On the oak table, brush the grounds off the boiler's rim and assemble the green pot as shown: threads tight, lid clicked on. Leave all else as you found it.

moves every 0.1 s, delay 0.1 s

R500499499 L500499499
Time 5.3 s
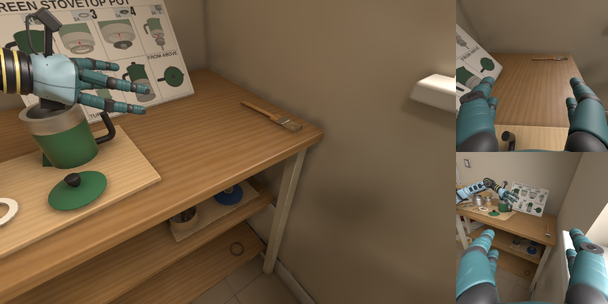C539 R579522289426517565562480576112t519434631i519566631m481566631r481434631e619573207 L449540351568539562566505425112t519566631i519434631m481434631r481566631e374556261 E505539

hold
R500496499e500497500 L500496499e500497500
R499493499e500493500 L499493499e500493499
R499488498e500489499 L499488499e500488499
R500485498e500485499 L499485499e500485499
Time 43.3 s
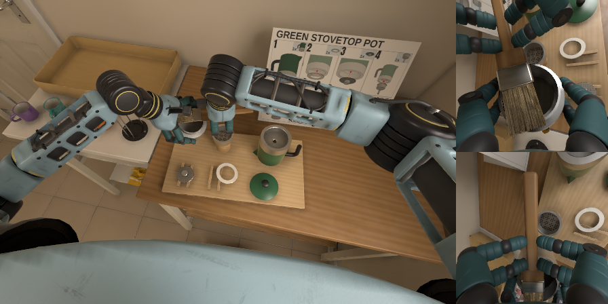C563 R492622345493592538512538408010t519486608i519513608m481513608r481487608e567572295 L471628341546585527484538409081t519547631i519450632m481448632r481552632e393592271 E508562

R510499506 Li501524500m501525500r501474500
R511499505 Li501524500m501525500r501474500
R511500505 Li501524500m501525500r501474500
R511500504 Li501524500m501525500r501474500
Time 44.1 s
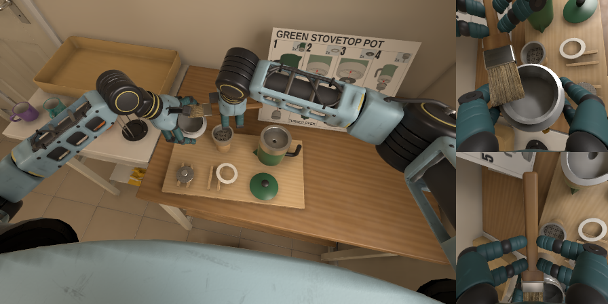C563 R499622349493592538512539409010t519487608i519513608m481513608r481487608e572571294 L471628341546585527484538409081t519547631i519450632m481448632r481552632e393592271 E508562

R515490497 Li501524500m501525500r501474500
R519489496 Li501524500m501525500r501474500
R521490497 Li502524500m502525500r502474500
R520493498 Li502524500m502525500r502474500
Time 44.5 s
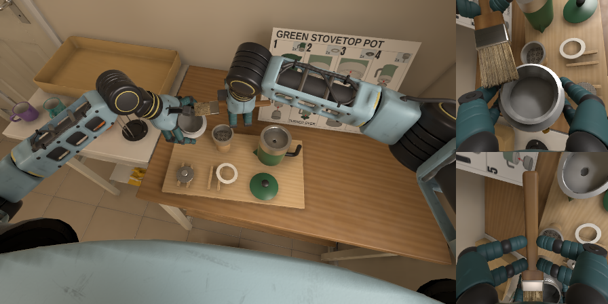C563 R505618348493592538512539409010t519487608i519513608m481513608r481487608e577570293 L471628341546585527484538409081t519547631i519450632m481448632r481552632e393592271 E508562

R516495499 Li502524500m502525500r502474500
Li502524500m502525500r502474500
Li502524500m502525500r502474500
R501499498 Li502524500m502525500r502474500
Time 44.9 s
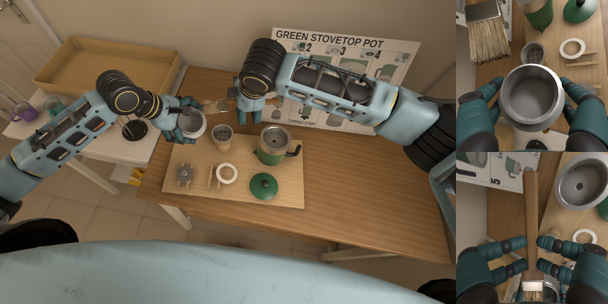C563 R508617348493592538512539409010t519487608i519513608m481513608r481487608e580569292 L471628341546585527484538409081t519547631i519450632m481448632r481552632e393592271 E508562

Li502524500m502525500r502474500
Li502524500m502525500r502474500
R502499499 Li502524500m502525500r502474500
R506499499500501500500 Li502524500m502525500r502474500
R511498498500503501500 Li502524500m502525500r502474500
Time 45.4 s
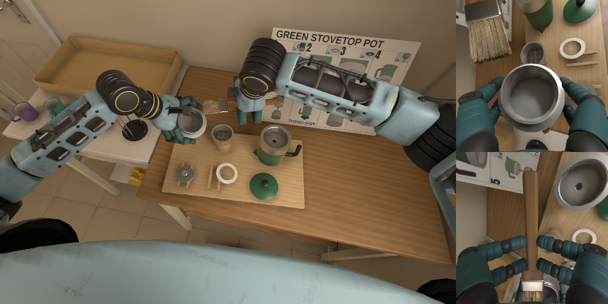C563 R509617348493592538512539408010t519487608i519513608m481513608r481487608e580569292 L471628341546585527484538409081t519547631i519450632m481448632r481552632e393592271 E508562

R521498495499509504500 Li502524500m502525500r502474500
R532500492497518507500 Li502524500m502525500r502474500
R544504488495531512500 L500502499499495499500i502524500m502525500r502474500
R552508484494542515500 L499506500498489498500i502524500m502525500r502474500
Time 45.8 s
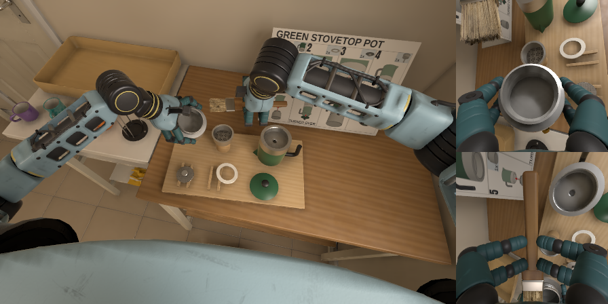C563 R517617347494593537496537407010t519487608i519513608m481513608r481487608e589571287 L471628341546585527484538409081t519547631i519450632m481448632r481552632e393592271 E508562

R556512479493550518500 L497513502497478495500i502524500m502525500r502474500
R558515476492555519500 L495519504496468492500i502524500m502525500r502474500
R558517475492558519500 L493524506495458487500i502524500m502525500r502473500
R557518475491559518500 L492528506495453484500i502524500m502525500r502473500
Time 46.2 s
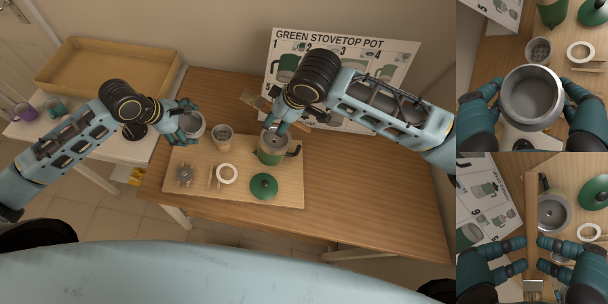C563 R533621341494594533444525421010t519487608i519513608m481513608r481487608e599575278 L469632342544583534507534406081t519547631i519450632m481448632r481552632e394594268 E508562

R557519474491560517500t500507495i500491494m500490494 L493531505495451481500i502524500m502525500r502474500
R556520474492560516500 L494532504496451480500i502524500m502525500r502474500
R556520474492560515500 L495531503497457481500i502524500m502525500r502474500
R556520474492560514500e524491460 L496528501499465484500i502524500m502525500r502474500
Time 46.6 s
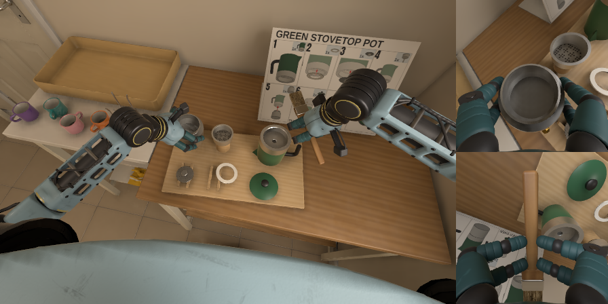C563 R556628331496596527401499488010t519487608i519513608m481513608r481487608e612577259 L466644346535577554569518430081t519547631i519450632m481448632r481552632e404607252 E508562

R556520474493560514500 L498522500500476489500i502524500m502525500r502474500
R555520474493560513500 L499516499500485493500i502524500m502525500r502474500
R555520474493560511500 L499510499i502524500m502525500r502474500
R555520474493560510500 L499505499i502524500m502525500r502473500
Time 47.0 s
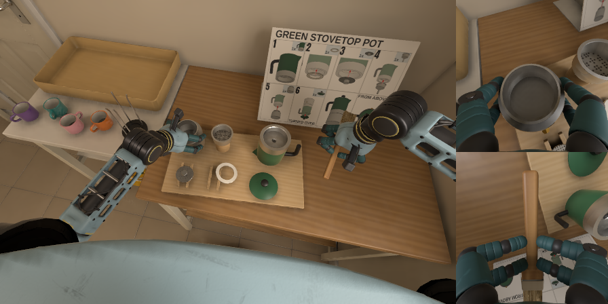C563 R576636322496598521421484559010t519487608i519513608m481513609r481487608e619572245 L465652347529573562588506452081t519547631i519450632m481448632r481552632e412611246 E508562

R554520474493561509500 L499502499i502524500m502525500r502474500
R554521474494561509500 L499500499501499500500i502524500m502525500r502474500
R554521474494561508500 Li502524500m502525500r502474500
R554522474494561507500 Li502524500m502525500r502473500
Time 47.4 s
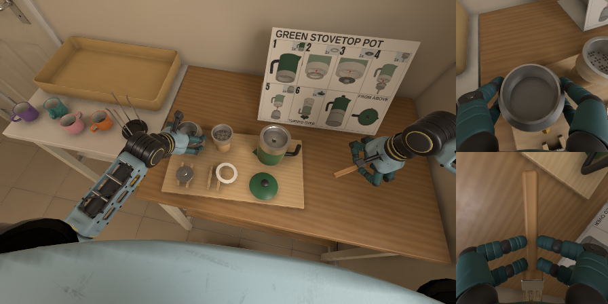C563 R595644313498599514485486598010t519487608i519513608m481513609r481487608e623565236 L465653347528573563588506454081t519547631i519450632m481448632r481552632e413611245 E508562

R554522475494561506500 L500499499500500500500i502524500m502525500r502473500
R553522475494562505500 Li502524500m502525500r502474500
R553523475494562504500 Li502524500m502525500r502474500
R553524474495561502500 Li502524500m502525500r502474500
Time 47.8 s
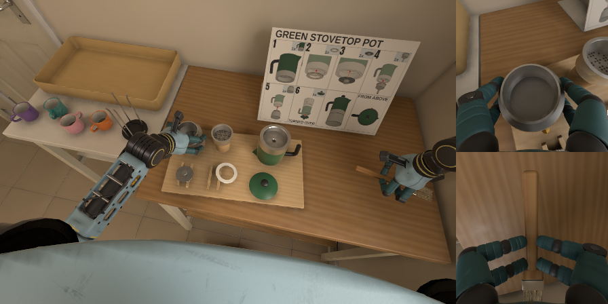C563 R615652305498600508557495582010t519487608i519513608m481513609r481487608e624562232 L465653347528573563588506454081t519547631i519450632m481448632r481552632e413611245 E508562

R551526475495560501500 Li502524500m502525500r502473500
R547527477495558500500 Li502524500m502525500r502473500
R539526481496549500500 Lt499487501i502524500m502525500r502473500
R530524486497539499500 Li502524500m502525500r502474500
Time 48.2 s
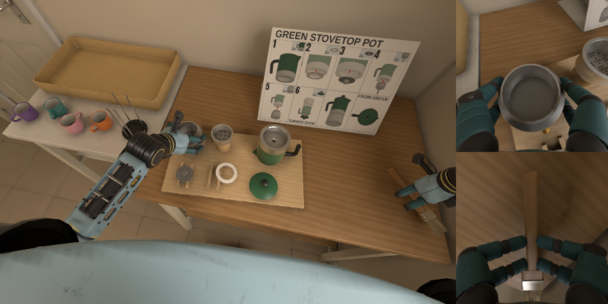C562 R633662296499600502598500522010t519487608i519513608m481513609r481487608e623565232 L465653347528573563588506454081t519547631i519450632m481448632r481552632e413611245 E508562

R518520491499525499500 Li502524500m502525500r502473500
R508515495499513499500e497509506 Lt499487500i502524499m502525500r502473500
R502509498500505499500 Li502524499m502525500r502473500
R499505499 Li502524499m502525500r502474500
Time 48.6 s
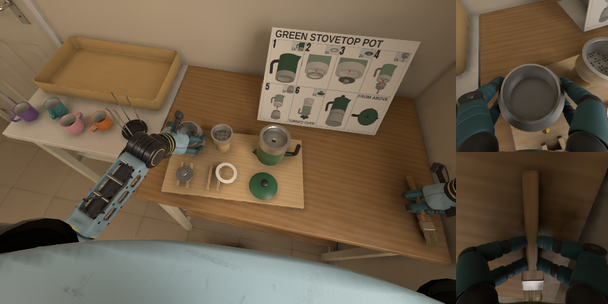C563 R639669293500600500600500492010t519487608i519513608m481513609r481487608e622569234 L465653347528573563588506454081t518548632i519450632m481448632r481552632e412611245 E508562

Ri500491493m500490492 Li502524499m502525500r502473500
Li502524499m502525500r502473500
Li502524499m502525500r502473500
Li502524499m502525500r502473500
